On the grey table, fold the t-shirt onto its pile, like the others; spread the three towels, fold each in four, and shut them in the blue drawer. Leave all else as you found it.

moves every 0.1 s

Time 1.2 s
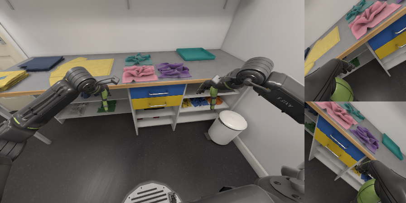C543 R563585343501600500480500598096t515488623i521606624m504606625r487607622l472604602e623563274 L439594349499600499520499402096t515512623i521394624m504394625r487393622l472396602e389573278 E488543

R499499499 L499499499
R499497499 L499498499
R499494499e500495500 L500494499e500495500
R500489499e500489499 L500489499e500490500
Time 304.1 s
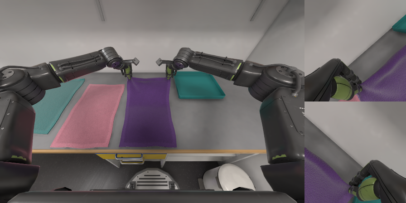C549 R524596385498599512487488598000t516537626i522552626m507553627r487547622l472548609e587547305 L462596386502599512487512402000t516463625i522449626m504450626r487452621l473451609e402547302 E500549

R499483477501499500500 L500484476501501500500
R500485477501499500500 L500485477502501499500
R500487478501499500500m498485491 L499487478i496528485
R499489479501499500500 L499489479501502500500
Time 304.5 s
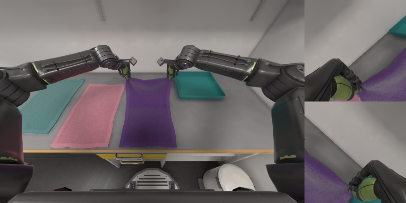C549 R524590376498599514486486598000t516537626i522552626m506553627r487547622l472548609e593544302 L462590376502599514486514402000t516463625i522449626m504450626r487452621l473451609e396545298 E500549

R500491480501499500500 L500490480e492494493
R500492482501499500500 L500492482501501500500e492495493
R500495489 L500495488e497497497
R500498496
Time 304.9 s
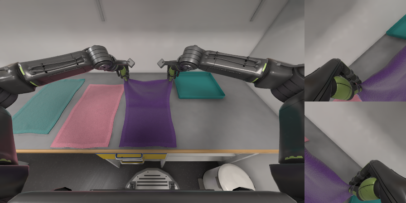C549 R524587369498599516485484598000t516538625i522552626m503551625r487547622l472548609e596543300 L462587369503599516485516403000t516462625i522448626m504450626r487452621l473451609e392543295 E500549

hold
hold
hold
hold
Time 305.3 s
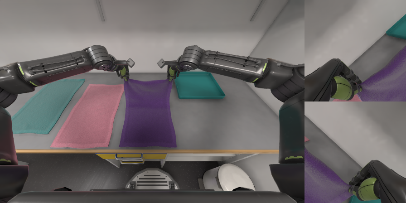C549 R524587369498599515485485598000t516538625i522552626m503551625r487547622l472548609e596543300 L462587369503599515485516402000t516462625i522448626m504450626r487452621l473451609e392543295 E500549

L501499499
R500499500 L501499500
hold
hold
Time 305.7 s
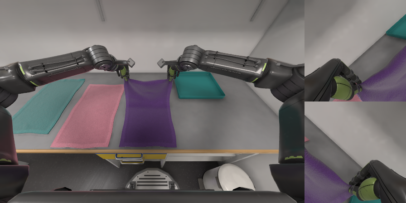C549 R524587370498599515485485598000t516538625i522552626m503551625r487547622l472548609e596543300 L462587369503599515484516402000t516462625i522448626m504450626r487452621l473451609e392543295 E500549

hold
hold
hold
hold
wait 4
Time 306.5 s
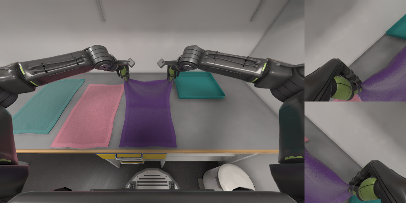C549 R524587370498599515485485598000t516538625i522552626m503551625r487547622l472548609e596543300 L462587369503599515484516402000t516462625i522448626m504450626r487452621l473451609e392543295 E500549

B494500500
B481500500
B465500501
B454500501
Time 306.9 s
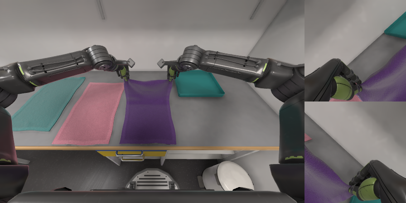C549 R524588368498599514485485598000t516538625i522552626m503551625r487547622l472548609e596542297 L462588368503599515484515402000t516462625i522448626m504450626r487452621l473451609e392543291 E500549

L500495493 B449500501
B451500501
B461500501
B476500501
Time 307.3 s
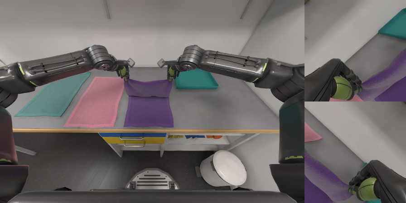C548 R524586370498599516485484597000t516538625i522552626m503551625r487547622l472548609e596543303 L462586370503599516485516403000t516462625i522448626m504450626r487452621l473451609e392544298 E500549

hold
hold
hold
hold
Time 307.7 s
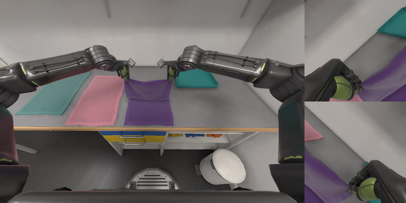C549 R524588370498599515485485598000t516538625i522552626m503551625r487547622l472548609e596543300 L462588370503599515484515402000t516462625i522448626m504450626r487452621l473451609e392543294 E500549

hold
hold
hold
hold
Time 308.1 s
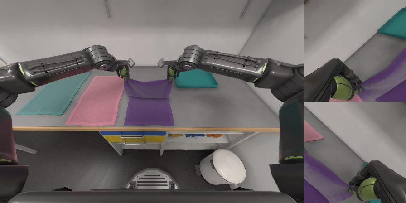C548 R524587370498599516485484598000t516538625i522552626m503551625r487547622l472548609e596543301 L462587370503599516484516403000t516462625i522448626m504450626r487452621l473451609e392543295 E500549

hold
hold
hold
hold
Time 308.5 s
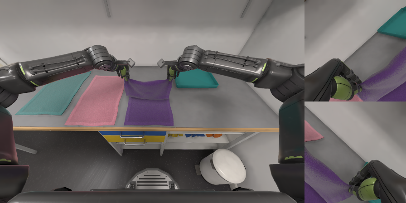C549 R524587369498599515485485598000t516538625i522552626m503551625r487547622l472548609e596543300 L462587369503599515484515402000t516462625i522448626m504450626r487452621l473451609e392543295 E500549

hold
hold
R501503493501500500500 L500503493501500500500
R501508487 L499508487
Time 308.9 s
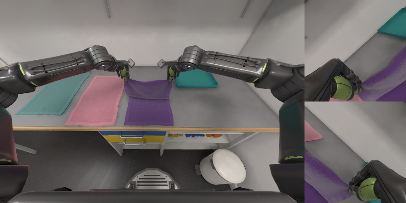C549 R524588368498599516485484598000t516538625i522552626m503551625r487547622l472548609e597543300 L462588368503599516484516403000t516462625i522448626m504450626r487452621l473451609e392544294 E500549

R501511483502500500500 L499511484502501500500
R501512482 L499513482
R501515481502499501500 L499515481502501500500
R500516480502499501500 L499516481502500500500
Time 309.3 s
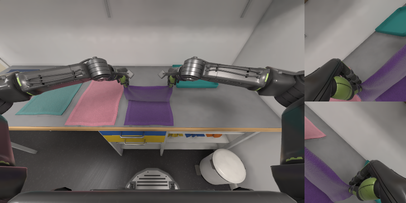C549 R524594361497598519484481597000t516538625i522552626m503551625r487547622l472548609e600547298 L461594361503598519483519403000t516462625i522448626m504450626r487452621l473451609e388547291 E500549

R500518479502500501500 L499518480502500499500
R501519480503500500500 L499519480503501499500
R501521480503500500500e506510496 L499521480
R500521480e503504498 L500522480502501500500e495510494
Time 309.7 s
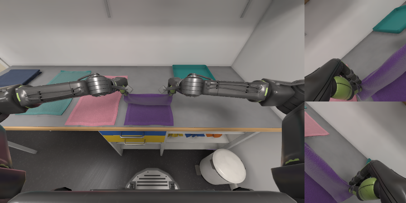C549 R524602353497597523484477596000t516539625i522552626m503551625r487547622l472548609e603551296 L461602353504597522483522404000t516462625i522448626m504450626r487452621l473451609e384553288 E500549

R500522480502499501500 L500522480502500500500
R500523481503499500500e504520496 L500522481503500500500
R500525482502500500500 L499524483
R500523484502500500500 L499524485502500500500
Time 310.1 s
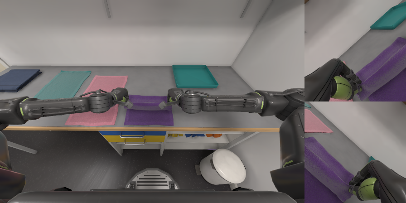C549 R524613345496597526484474595000t516539625i522552626m503551625r487547622l472548609e604558295 L461613345505597525482526405000t516462625i522448626m504450626r487452621l473451609e382558285 E500549

R500523486502500501500 L500523486502500500500
R500522488502500501500 L500522488502500500500
R501521490502500500500 L500521490502500499500
R500520492502500500500 L500520491502500499500e502511498
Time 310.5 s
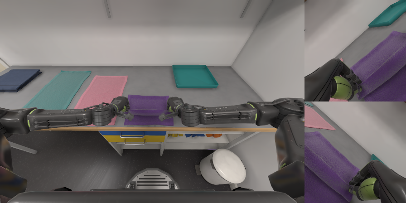C549 R524623340495596529484471594000t516539625i522552626m503551625r487547622l472548609e605566293 L461623340505596528483529406000t516462625i522448626m504450626r487452621l473451609e381566283 E500549

R500518493 L500518493502500500500
R500515494501500500500e498507500 L500515495
R501509496 L500509496
Rm502487493
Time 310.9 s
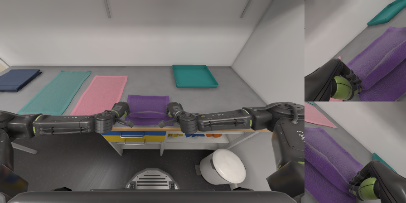C548 R524629338495595530484469594000t516539625i522553626m503551625r487547622l472548609e604570293 L461630338505595530483531406000t516462625i522448626m504450626r487452621l473451609e382569283 E500549

R501501499
hold
hold
hold
L501500500
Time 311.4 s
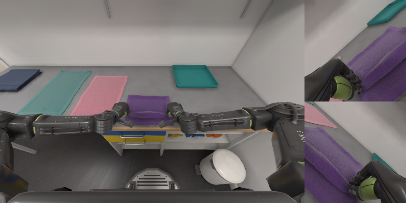C548 R524629338495595530484469594000t517539625i522553626m504551626r487547622l472548609e604570293 L461630338505595530483531406000t516462625i522448626m504450626r487452621l473451609e382569283 E500549

hold
hold
hold
R501500500499500500500t504542475i496475487m501489493r500502500l499503500 L500499500499500500500t505457476i497524488m501512493r500498501l499498500
R501500501498500500500t501521490i499495498m500502498r500512501l498509501 L500499501498500500500t501479490i499504497m500499497r500490501l498489501
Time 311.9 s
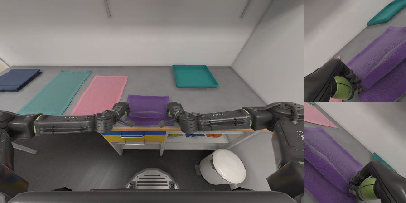C548 R524629338495595529484470594000t518539625i523553627m506552626r487548621l472550609e604570293 L461630339506596529483530406000t516461625i522447626m502451626r487451622l472450609e382569283 E500549

R501500502497500499500t498493498i499512500m499516500r499521501l499520501 L500499502497500501500t499507499i499487500m501484500r499479502l498481501
R501500501496500499500t497482499i499517500m498519500r499521500l500519500 L501499502497500501500t499518500i499482500m502479500r500480500l500481500
R500500501496500499500t498477500i498519498m499518500r501513499l502516499 L501499501496500501500t499522501i499481499m502480500r501487499
R500500500496500499500t499478501i499512498m499509500r501507499 L500499500496500501500t499515501i500489499m501489500r501493499l501493499
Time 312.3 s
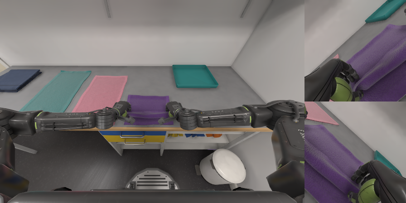C549 R524630339496597524483476596034t515523624i521572626m504572625r487570622l472571610e604568293 L461630339504597523482524404034t515477625i521428626m504429625r487430622l472430610e383567284 E500549

R500500500496500500500t500489500i500503499m500502500l501505499 L500499500496500501500t500504500i500497499m500496500l501495499
R499499500495500500500t500499501 L501499500495500500500i500501500m499500500
R500499500493500499500t500504500l500501500 L501499500494500501500
R500499499492500498500i500499500 L500500498492500502500i500501500m500501500
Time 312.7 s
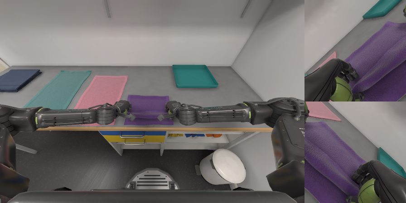C549 R524630339497599515483485597038t515519624i521572625m504572625r487572621l472575609e603567295 L461630339502599515482515403037t515479625i521427626m504427625r487428622l472426609e383566286 E500549

R500499495491500498500t500503500 L501500495490500502500
R499499491490500498500 L501499492490500501500
R500499489491500498500i500499500r500497500l500496500 L501499489491500501500
R500499487492500499500i499500500r501500500l501500500 L500499487492500502500
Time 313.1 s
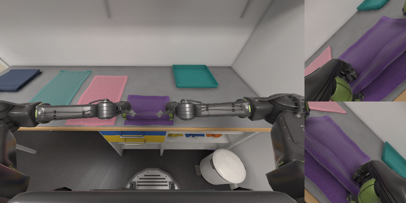C549 R524631334500600501483499599036t515521624i521572625m504572625r487571621l472573609e602564296 L461631335500600501482501402036t515479625i521428625m504428625r487428622l472426609e385563288 E500549

R500499485494500499500i499500500r500501500l500501500e499495501 L500499484494500502500e501494503
R500499483496500499500i500501500e500496501 L501499483496500501500
R500499481496500500500i501500500e501499499 L500499481497500500500
R500500480496500500500e501500499 L500500480496500500500
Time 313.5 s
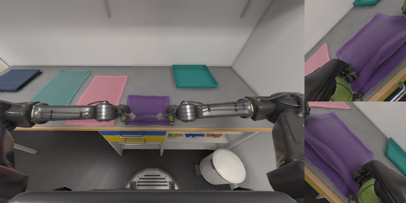C549 R524630327501600493483507598036t515521624i521573625m504572625r487573621l472575609e602563296 L461631327499600494482494402036t515479625i521428625m504428625r487428622l472426609e384561287 E500549

R500500481497500499500 L500500481496500501500
R500499483497500499500 L500499483496500501500
R500499486496500499500 L500499486496500501500
R500499489496500499500i499499500 L501499489497500501500
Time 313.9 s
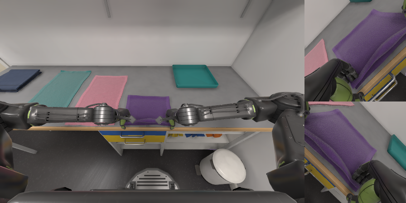C549 R524630320502599488484512598036t515521624i521572625m504572625r487573621l472575609e602562296 L460630320498599488482488402036t515479625i521428625m504428625r487428622l472426609e383561287 E500549

R500497493497499500500 L501497493498501500500
R500494495498498500500 L501494495498502500500
R500489496500498500500 L500488496499502500500i501501500
R500483497500497500500 L500482497500503500500
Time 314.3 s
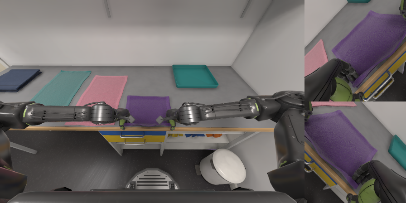C549 R523627318503599486481514597036t515521624i520572625m504572625r487573621l472575609e602561296 L461627318497599486480486403036t515479625i521428625m504428625r487428622l472426609e383560286 E500549

R501479498500497500500 L500479498500503500500
R500478498500498500500 L500478499500502500500
R500479499500498500500e501485500 L501479498500502500500i499500500e499486499
R500481499500498500500 L501481499500502500500
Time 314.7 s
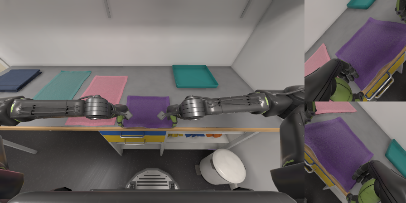C549 R524618318503599487477514596035t515521624i520572625m504572625r487573621l472575609e604556295 L461618318497599487476486404036t515479625i521428625m504428625r487428622l472426609e381555285 E500549

R500488499 L500488499
hold
hold
R501499499
L501499499 B501500500
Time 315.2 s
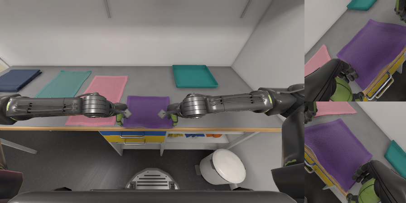C549 R524616318503599486477514596035t515521624i520572625m504572625r487573621l472575609e604554295 L461617318497599486476486404036t515479625i521428625m504428625r487428622l472426609e381553285 E500549

B508503500
R500499500 B521508500
B532511500
B536512500
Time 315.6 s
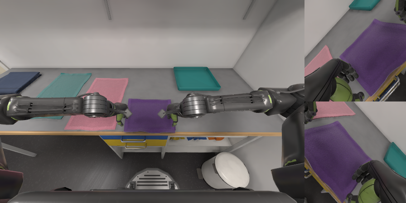C548 R523616319503599487477514596035t515521624i520572625m504572625r487573621l472575609e605554294 L461616319497599487476486404036t515479625i521428625m504428625r487428622l472426609e382553284 E500549

B530510500
B516506499
hold
hold
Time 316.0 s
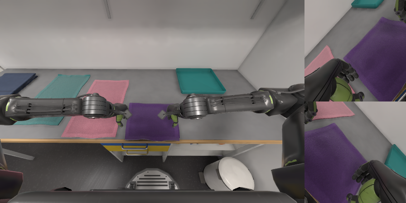C549 R524616316503599486477514596035t515521624i520572625m504572625r487573621l472575609e605554294 L461617317497599486475486404036t515479625i521428625m504428625r487428622l472426609e382553283 E500549

hold
hold
hold
hold
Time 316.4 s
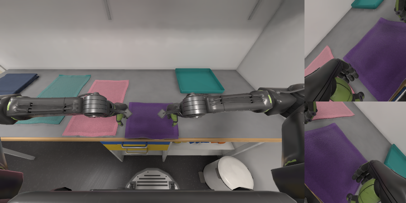C549 R524617318503599486477514596035t515521624i520572625m504572625r487573621l472575609e604554295 L461617318497599486476486404036t515479625i521428625m504428625r487428622l472426609e381553285 E500549

hold
hold
hold
R501498507501496500500t500498500i501502500m500502500r500502500l500502500 L508498498501504500500t500502500i500498500m500498500r500498500l500498500
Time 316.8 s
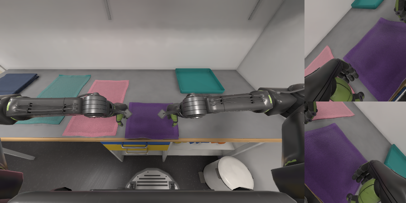C548 R524616318503599487476514596035t515521624i521572625m504572625r487573621l472575609e604554295 L461617318497599487475486404036t515479625i521428625m504428625r487428622l472426609e381553285 E500549

R501498516501491501500 L516498498501509500500
R501497520501489501500 L521497497501512499500r500498500
R502497520501488501500i500501500 L522497496501512499500
R501497521502486501500 L524497496501513499500
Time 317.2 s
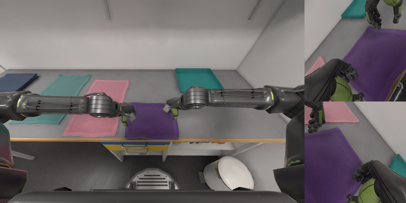C549 R524616327504599489459512591039t515520624i521574625m504574625r487575621l472576609e606553293 L470616317496599489458488410039t515480625i521426625m504426625r487426622l472424609e385553289 E500549

R501498521502485501500 L525497496502514499500
R502498522502485501500 L527498496502515499500
R502498522502484501500 L528498495502516499500e517498515
R501498522502483501500 L530498495502517499500e519496516
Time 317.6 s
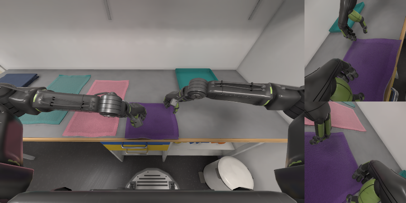C549 R525616337505600492439509578039t515520624i521574625m504574625r487575621l472576609e607553293 L482616315495600493438491422040t515480625i521426625m504426625r487425622l472424609e392554296 E500549

R501499521502483501500 L531498495502517499500
R502499520502482501500 L532499495502518499500
R502498519502482502500e497499504 L534499495502518498500
R502500519502481502500 L537501494501518498500
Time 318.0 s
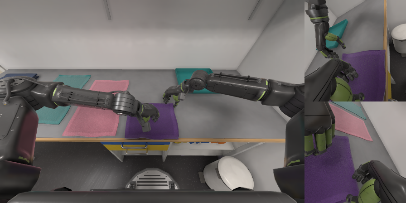C549 R525615347505600496420506559039t515520624i521574625m504574625r487575621l472576609e605552294 L497615314495600497419494442040t515480625i521426625m504426625r487425622l472424609e402553303 E500549

R502502518502481502500 L538502494501518498500
R502504517502482502500 L539504495501518497500
R503505516502482502500 L539505495501518497500e530502513
R502506513501482502500 L534505495501518497500
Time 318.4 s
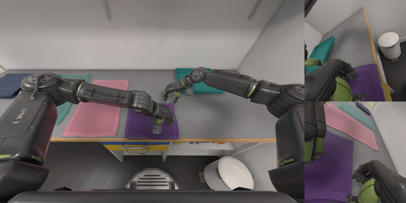C549 R526618355502600498406502535039t515520624i521574625m504574625r487575621l472576609e602557296 L514618312497600499406497467040t515480625i521426625m504426625r487425622l472424609e415554309 E500549

R501506510501482502500 L529506495501517498500
R500506506502485501500 L522507496501514498500
R500507502502489501500 L515506497501511498500
R499507500501493501500 L510507498
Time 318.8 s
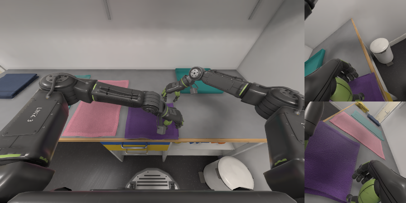C549 R527621357500600500401500515039t515520624i521574625m504574625r487575621l472576609e598562299 L523621310500600500401500486040t515480625i521426625m504426625r487425622l472424609e424556312 E500549

R499508499 L508508499
R499509499 L506509498
R500510499 L504510499
R499509499 L502510499
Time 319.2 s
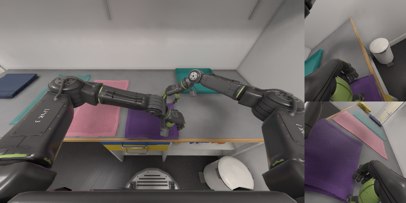C549 R527626357499600500401499514039t515520624i521574625m504574625r487575621l472576609e597565299 L526626310500600500401500486040t515480625i521426625m504426625r487425622l472424609e428559312 E500549

R499507499 L501508499500501500500
R499504499 L500504499
hold
L499499499
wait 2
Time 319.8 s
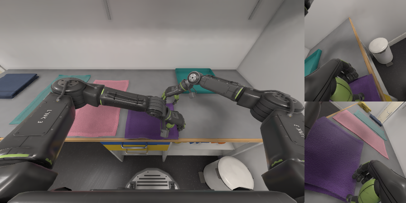C549 R527628357499600500401499514039t515520624i521574625m504574625r487575621l472576609e596566299 L527628310500600500401500487040t515480625i521426625m504426625r487425622l472424609e429561312 E500549

hold
L498499499
R498499500
L498499499
hold
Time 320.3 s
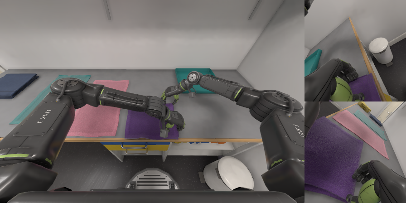C549 R526628358499600500401499514039t515520624i521574625m504574625r487575621l472576609e596566299 L526628310500600500401500487040t515480625i521426625m504426625r487425622l472424609e428561312 E500549

hold
hold
R499501498 L499501499
R499504498e498499502 L499504499
R499507499 L498507498
